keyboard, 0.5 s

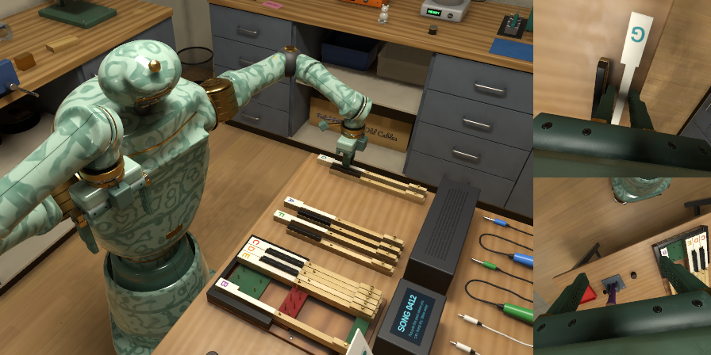R -265 601 552, 0 100 0, 64 0 77, 110. L 243 885 1060, 1 100 -1, 50 0 87, 22. Base. Camera 1707, 0 66 75, 100 1 0

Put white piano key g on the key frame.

L> a1 r6 x22
